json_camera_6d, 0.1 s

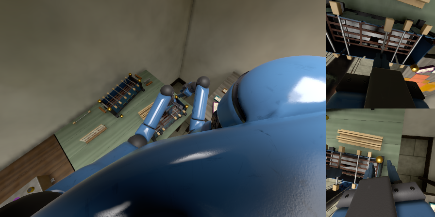R 133 -112 824, -44 16 88, 48 -79 39, 37. L 49 26 791, 12 55 83, 74 -61 29, 4. Base. Camera 890, 0 -43 -90
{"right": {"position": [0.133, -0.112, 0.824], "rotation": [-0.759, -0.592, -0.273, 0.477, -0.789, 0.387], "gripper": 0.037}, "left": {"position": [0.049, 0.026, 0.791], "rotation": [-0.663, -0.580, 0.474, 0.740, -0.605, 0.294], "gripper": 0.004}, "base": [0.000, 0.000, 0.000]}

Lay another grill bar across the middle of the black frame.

{"right": {"position": [0.131, -0.112, 0.823], "rotation": [-0.760, -0.591, -0.272, 0.476, -0.790, 0.385], "gripper": 0.037}, "left": {"position": [0.044, 0.029, 0.792], "rotation": [-0.663, -0.579, 0.475, 0.739, -0.606, 0.292], "gripper": 0.000}, "base": [0.000, 0.000, 0.000]}
